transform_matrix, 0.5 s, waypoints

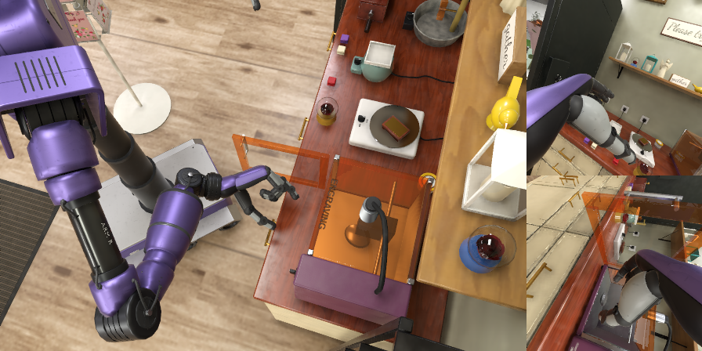R 461 -604 1000, 37 -78 -50, 91 42 0, 68, tips 26 17 218, 27 147 220, 11 76 130, -17 70 115, -38 68 104. L 811 50 1248, 14 -92 -36, -95 -2 -32, 168, tips 26 18 216, 37 -182 218, 7 -183 219, -22 -184 213, -49 -181 180. Camera 294 -1059 2464, 11 37 -92, 89 -46 -8
right matrix: -0.213 0.905 0.367 0.461 0.457 0.425 -0.781 -0.604 -0.863 0.002 -0.504 1.000; gripper: 0.068; thumb: 0.026 0.017 0.218; index: 0.027 0.147 0.220; middle: 0.011 0.076 0.130; ring: -0.017 0.070 0.115; little: -0.038 0.068 0.104
left matrix: -0.287 -0.947 0.144 0.811 -0.385 -0.024 -0.923 0.050 0.877 -0.320 -0.358 1.248; gripper: 0.168; thumb: 0.026 0.018 0.216; index: 0.037 -0.182 0.218; middle: 0.007 -0.183 0.219; ring: -0.022 -0.184 0.213; little: -0.049 -0.181 0.180

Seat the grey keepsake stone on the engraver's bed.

done
